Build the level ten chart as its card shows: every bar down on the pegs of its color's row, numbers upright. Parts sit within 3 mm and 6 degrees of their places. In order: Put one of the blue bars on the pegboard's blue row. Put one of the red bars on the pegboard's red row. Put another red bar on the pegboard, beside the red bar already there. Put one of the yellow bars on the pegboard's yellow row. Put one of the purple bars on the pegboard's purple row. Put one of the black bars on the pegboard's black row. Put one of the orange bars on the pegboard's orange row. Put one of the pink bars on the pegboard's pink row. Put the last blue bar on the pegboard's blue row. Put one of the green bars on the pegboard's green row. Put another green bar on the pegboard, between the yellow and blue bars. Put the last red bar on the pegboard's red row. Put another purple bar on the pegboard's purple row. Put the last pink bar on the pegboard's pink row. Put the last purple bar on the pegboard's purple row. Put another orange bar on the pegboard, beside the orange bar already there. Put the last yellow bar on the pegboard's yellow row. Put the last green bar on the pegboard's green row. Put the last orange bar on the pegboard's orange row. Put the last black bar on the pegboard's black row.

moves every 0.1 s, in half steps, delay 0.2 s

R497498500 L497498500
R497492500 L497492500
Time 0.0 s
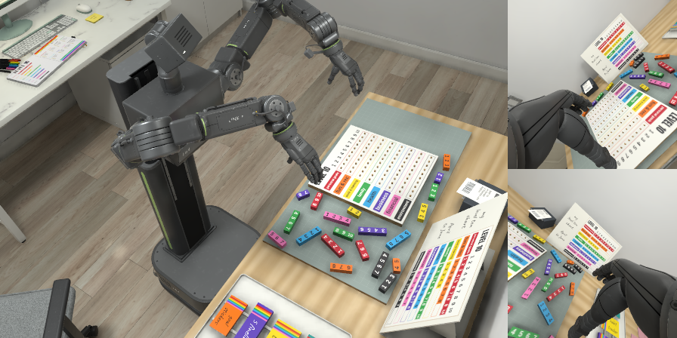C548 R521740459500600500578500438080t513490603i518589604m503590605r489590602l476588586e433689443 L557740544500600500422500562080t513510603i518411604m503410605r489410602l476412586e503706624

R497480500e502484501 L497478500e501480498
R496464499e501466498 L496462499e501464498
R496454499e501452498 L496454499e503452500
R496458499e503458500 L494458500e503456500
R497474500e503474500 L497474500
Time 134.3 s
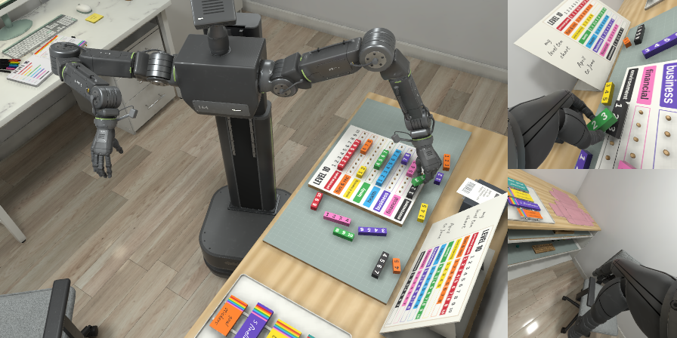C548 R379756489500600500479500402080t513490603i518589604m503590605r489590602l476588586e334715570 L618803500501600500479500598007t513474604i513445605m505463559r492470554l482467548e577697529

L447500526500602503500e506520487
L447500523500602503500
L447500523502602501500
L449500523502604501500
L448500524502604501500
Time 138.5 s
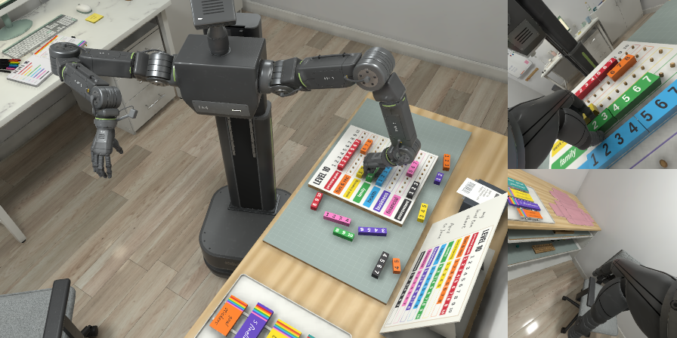C548 R379756489500600500479500402080t513490603i518589604m503590605r489590602l476588586e334715570 L584810513500600500583500444010t513476605i513443605m505463559r492470554l482467548e572701514

L493462499t500501500i500501500
L482466493500498500500t500502500m500500501r500499500l500500501
L454476480500496500500i500500499m500500502
L425488465499492502500i499500500r500499500e471478481
L398496454500490503500t500501500m500500502r500499500l500500501
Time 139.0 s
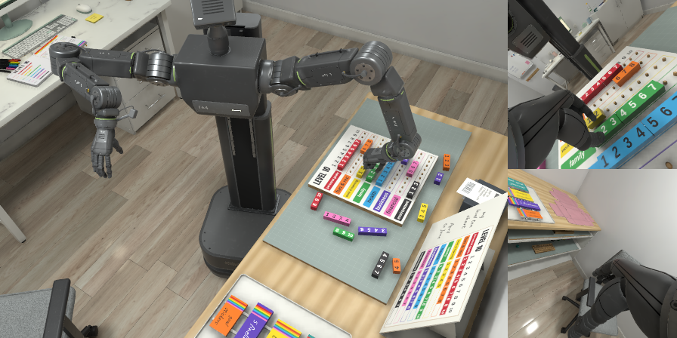C548 R379756489500600500479500402080t513490603i518589604m503590605r489590602l476588586e334715570 L582804513500600500583499444012t513478605i513443605m505464560r492469554l482467548e568695514

L386498446502490501500r500499500l500500501
L380498444500490500500r500499500l500500501
L379500445499490502500r500499500e482490485
L379500445499488502500e495498493
L383502446499488502500r500499501e499506492
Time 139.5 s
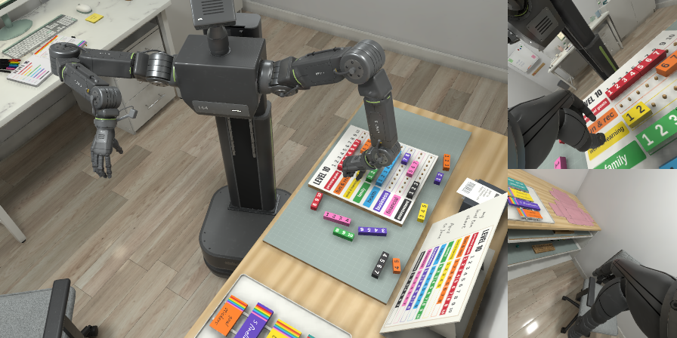C548 R378756489500600500479500402080t513490603i518589604m503590605r489590602l476588586e334716570 L559803502501600500586499450013t513479605i512442606m505464562r492468554l482467550e561691508

L396502452499490502500e493510484
L416504461499492502500e496512483
L444502474r500499501e504512493
L468502486497496503500e510512501
Le509508505
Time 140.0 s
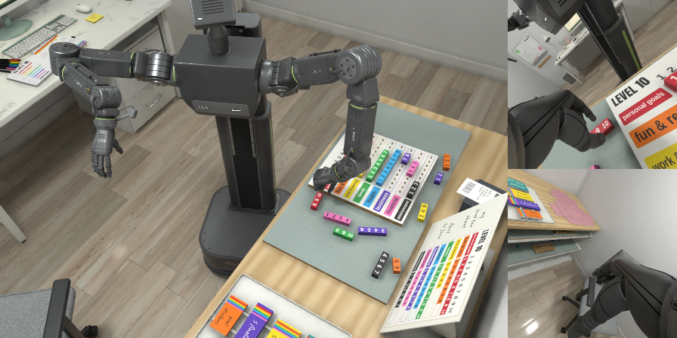C548 R378756489500600500479500402080t513490603i518589604m503590605r489590602l476588586e334715570 L537804491501600501590499456013t513479605i512442606m505464562r492467555l482467550e560692506

hold
hold
L500498500500500500500
hold
hold
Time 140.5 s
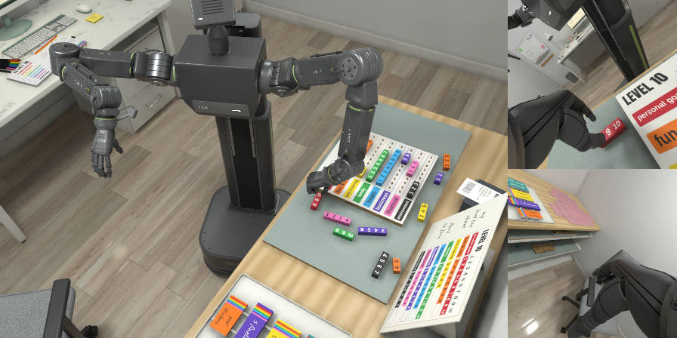C548 R378756489500600500479500402080t513490603i518589604m503590605r489590602l476588586e334716570 L534804490500600500590500457013t513479605i512442606m505464562r492466556l482467550e561693506

hold
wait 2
L500520503t500503500i500497500
L499540504
L500552503
L500550503
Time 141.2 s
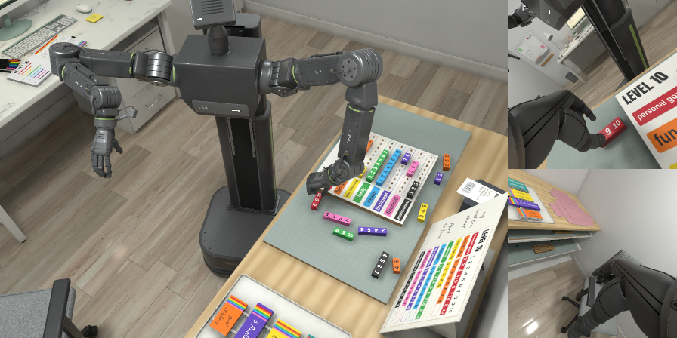C548 R378756489500600500479500402080t513490603i518589604m503590605r489590602l476588586e334716570 L534808490500600500590500457017t513481605i513440606m505464562r492466556l482467550e561695505

L502538501
L500528503
L499514502
hold
hold
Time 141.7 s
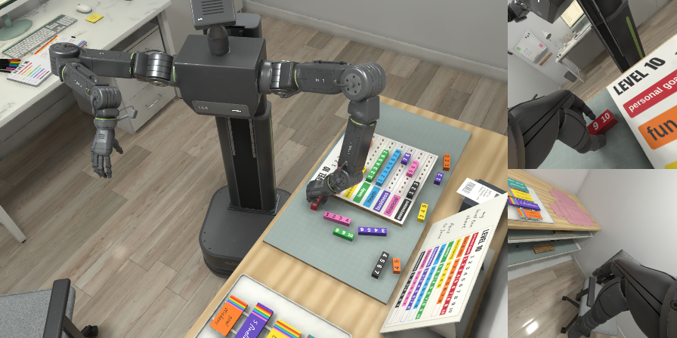C548 R378756489500600500479500402080t513490603i518589604m503590605r489590602l476588586e334716570 L534815490500600500590500457017t513482605i513440606m505464562r492466556l482467550e563703502

hold
L500500503t500494500i500506500
L500502503
Lt500494500i500506500
L500502503t500495500i500505500
Lt500496499i500506499r500500499
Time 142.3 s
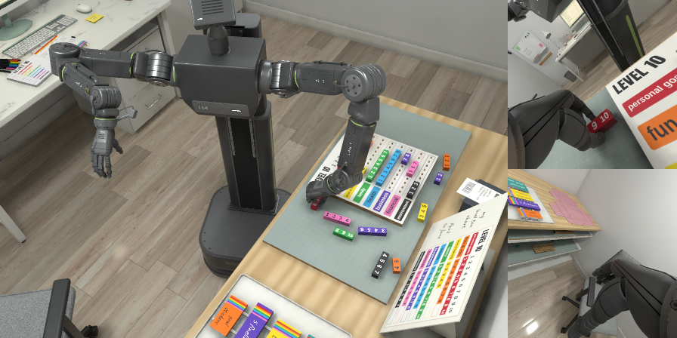C548 R378756489500600500479500402080t513490603i518589604m503590605r489590602l476588586e334716570 L534816490500600500590500457009t513476605i513445606m505464562r492466556l482467550e563703502

Lt501492498i502510497m500500498r500500498l500500498
Lm500500497r500500497l501500498
Lt501490497i502510497
Lm500500497r500500498l501500498
Lr500502499
hold
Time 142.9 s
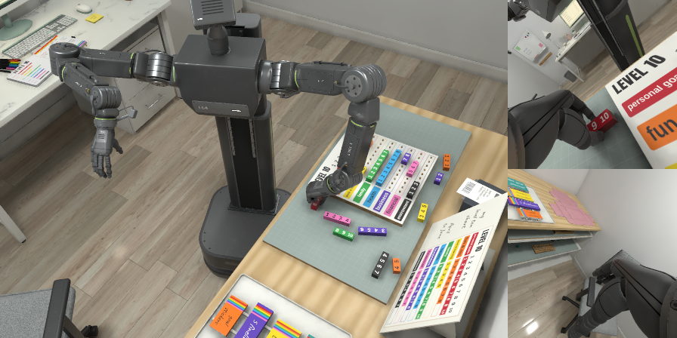C548 R378756489500600500479500402080t513490603i518589604m503590605r489590602l476588586e334716570 L534816490500600500590500457007t513475604i514447605m505464559r492466553l483467548e564703502

hold
Lr500501500
Lr500501500
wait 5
L502476501
L500454503
L504438508
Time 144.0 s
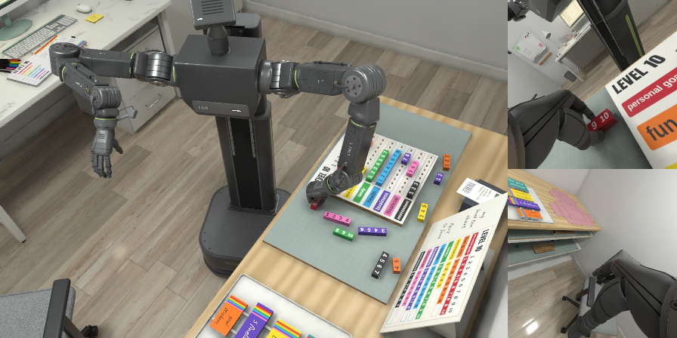C548 R378756489500600500479500402080t513490603i518589604m503590605r489590602l476588586e334716570 L534815490500600500590500457007t513475604i514447605m505463558r492469552l483467546e563703502

L510438519
L531452547500502500500
L552470578500504500500
L570486603503506500500
L577494617503508500500
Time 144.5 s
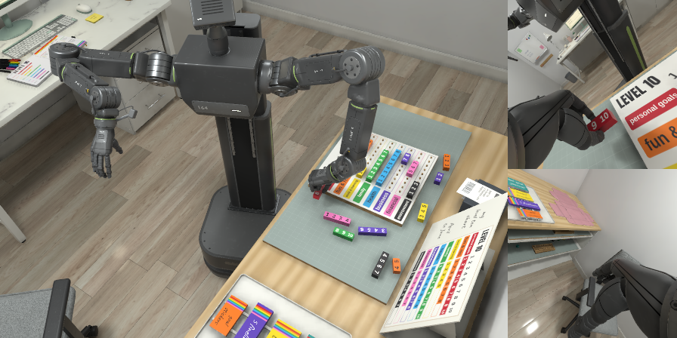C548 R378757489500600500479500402080t513490603i518589604m503590605r489590602l476588586e334716570 L539804496500600499590500456007t513475604i514447605m505463558r492469552l483467546e564692511

L580498622503508500500
L582500623501508498500
L583500625501508498500e513492540
L583500625501508498500
L583500625501508498500
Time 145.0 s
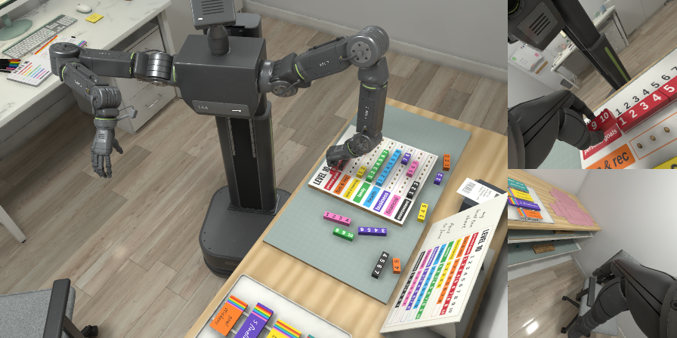C548 R378756489500600500479500402080t513490603i518589604m503590605r489590602l476588586e334716570 L556803522499600499588500452007t513475604i514447605m505463558r492469552l483467546e568688524

L583500625
L583504625504508498500
L582508623504508498500
L572512610
L559512589501506498500
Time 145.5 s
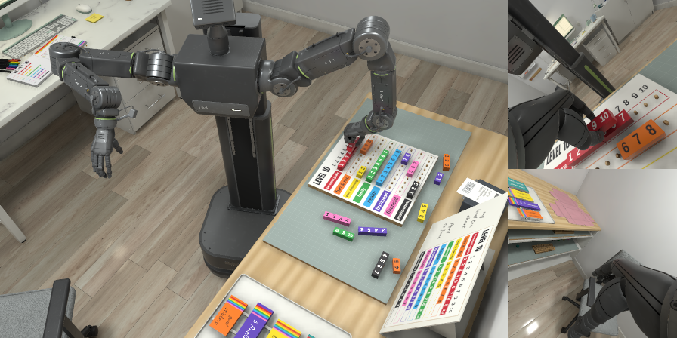C548 R378756489500600500479500402080t513490603i518589604m503590605r489590602l476588586e334716570 L576804551499600499585500447007t513475604i514447605m505463558r492469552l483467546e573689533

L539510559
L521506534
hold
L502500507
hold
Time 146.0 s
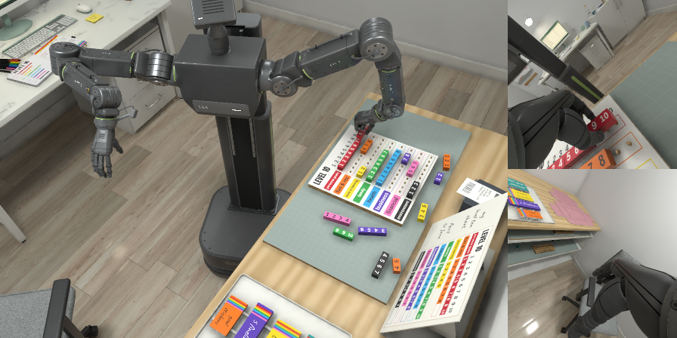C548 R379756489500600500479500402080t513490603i518589604m503590605r489590602l476588586e334715570 L582806560499600499584500446007t513475604i514447605m505463558r492469552l483467546e576693536

hold
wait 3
L499500502501496498500
L500502503
L500506503500496500500
L499510502
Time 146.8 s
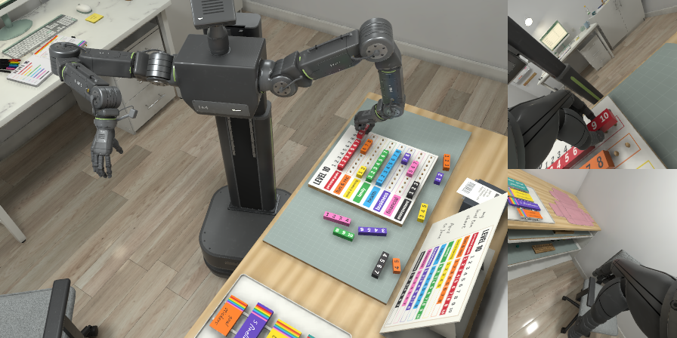C548 R379756489500600500479500402080t513490603i518589604m503590605r489590602l476588586e334715570 L582806561500600500584500446007t513475604i514447605m505463558r492469552l483467546e576694536

L500512500
L498514499
L500514500
L499514502
L499512502
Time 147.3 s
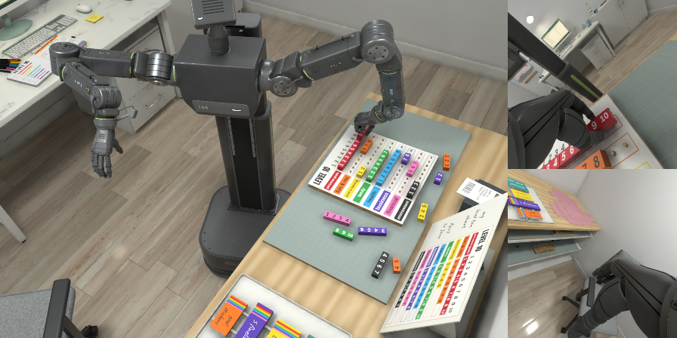C548 R379756489500600500479500402080t513490603i518589604m503590605r489590602l476588586e334715570 L582809561500600500585500447007t513475604i514447605m505463558r492469552l483467546e578696536

L499512502
L499512502
hold
hold
hold
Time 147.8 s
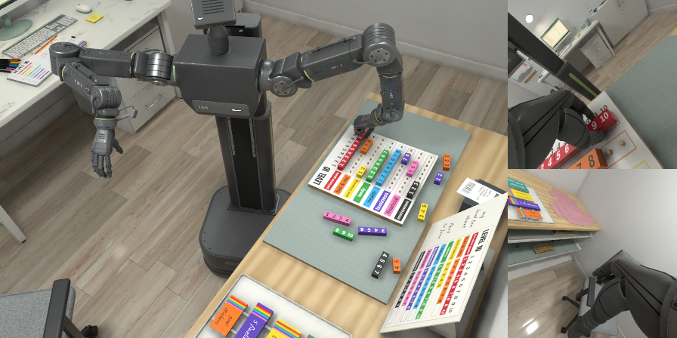C548 R379756489500600500479500402080t513490603i518589604m503590605r489590602l476588586e334715570 L582811561500600500585500447007t513475604i514447605m505463558r492469552l483467546e579698536

Lt500495499i500505499
Lt500499500i500501500
Lt500501500i500499500
Lt500502500i500499500
Lt500502500i500498500
Lt500503500i500497500
Lt500503500i500496500
Lm500500502r500499501l500500501
Lr500498502
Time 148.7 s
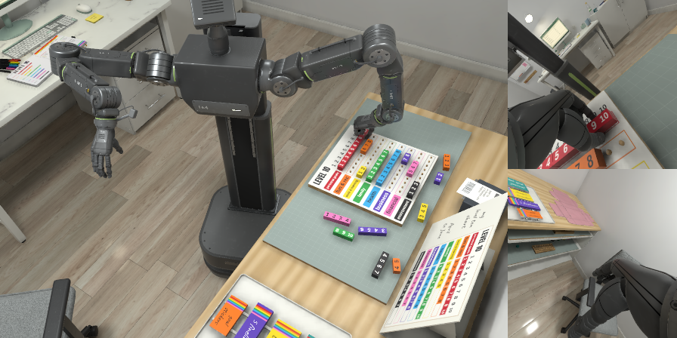C548 R379756489500600500479500402080t513490603i518589604m503590605r489590602l476588586e334715570 L582812561500600500585500447013t513479605i513443606m505464558r492469552l483467546e579698536

hold
Li499500500m500500502r499498502l500500501
L502496501l500500501
L502494501m500500502l500500501
L500490500m500500502l500500502
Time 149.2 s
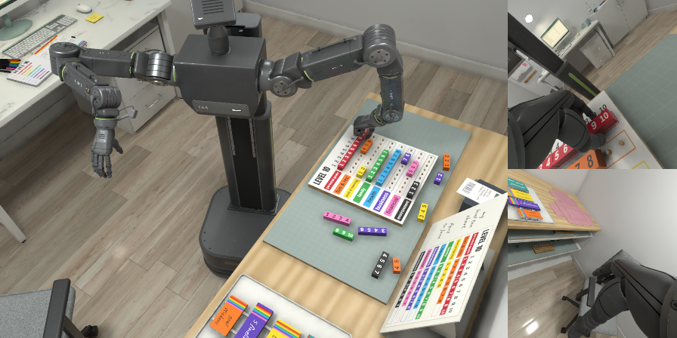C548 R379756489500600500479500402080t513490603i518589604m503590605r489590602l476588586e334715570 L582811561500600500585500447015t512480604i513441606m505464561r492467555l482467548e579698536

L499484502
L499472502
L498464499500498500500
L499462492500494500500
L496468468500482500500
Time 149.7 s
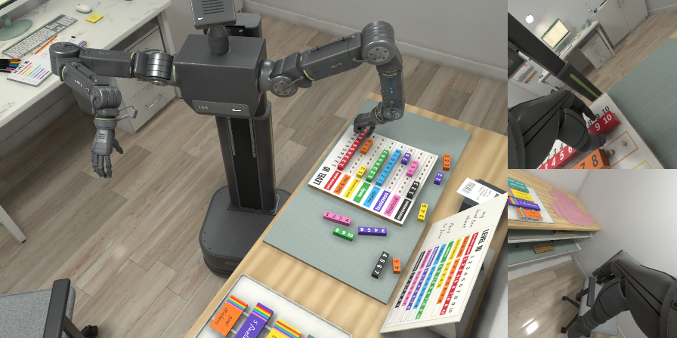C548 R379756489500600500479500402080t513490603i518589604m503590605r489590602l476588586e334715570 L582807560500600500585500448015t512480604i513441606m505464562r491466555l482467550e577694536

L494480430500460500500
L492492391500438500500
L491500365499424502500
L491500352499416502500
L491500346497412500500
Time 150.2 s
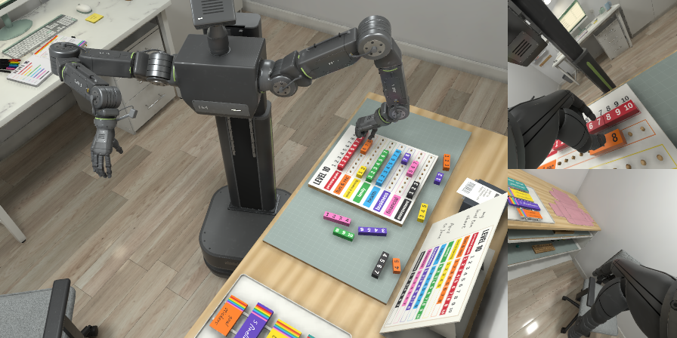C548 R379756489500600500479500402080t513490603i518589604m503590605r489590602l476588586e334715570 L581803541500600501599500483015t512480604i513441606m505464562r491466555l482467550e575692535

L489498345497412500500
L488498346497412500500
L488498346497412500500
L489498348497412500500
L488498346496412499500
